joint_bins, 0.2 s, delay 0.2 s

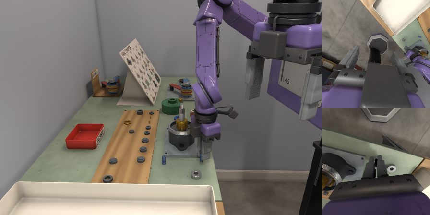R joints 127 2 42 109 -43 -48 72, 400 -15 30, 0 0 -100, -26 97 0, 11. L joints 152 67 60 118 73 134 -159, 374 283 332, 0 0 -100, 38 -92 0, 94. Torso joints 776. Base. Camera 616 648 500, -11 -91 -41, -99 14 -3

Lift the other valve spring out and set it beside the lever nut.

128 128 128 128 129 127 128 0 128 128 128 128 128 128 128 255 128 128 128 128
